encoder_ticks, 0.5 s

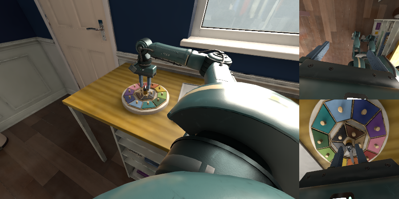R joints 76 76 -70 89 -93 96 -90, 436 -482 88, 0 0 -100, 98 21 0, 34. L joints 12 140 24 100 -32 108 -154, 277 311 423, 0 0 -100, 0 -100 0, 110. Torso joints 372. Base. Head -52 40. Camera 82 -67 445, 47 -60 -64, -79 -61 0
2910,2918,1250,3066,988,3138,1025,34,2179,3637,2320,3181,1688,3277,293,110,372,0,0,2048,1455,2503

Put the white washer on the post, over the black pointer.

2966,3035,1311,3113,1032,3251,1080,34,2179,3637,2320,3181,1688,3277,293,110,372,0,0,2048,1456,2503
